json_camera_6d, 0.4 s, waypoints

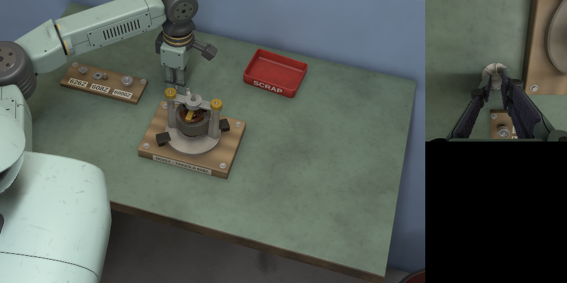R -78 -128 1561, -3 63 78, -29 74 -61, 18. Base. Camera 1166, 3 -63 -78
{"arm": {"position": [-0.078, -0.128, 1.561], "rotation": [0.956, 0.245, -0.164, -0.293, 0.737, -0.609], "gripper": 0.018}, "base": [0.000, 0.000, 0.000]}

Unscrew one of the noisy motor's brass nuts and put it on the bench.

{"arm": {"position": [-0.078, -0.128, 1.561], "rotation": [0.956, 0.244, -0.165, -0.293, 0.737, -0.609], "gripper": 0.036}, "base": [0.000, 0.000, 0.000]}
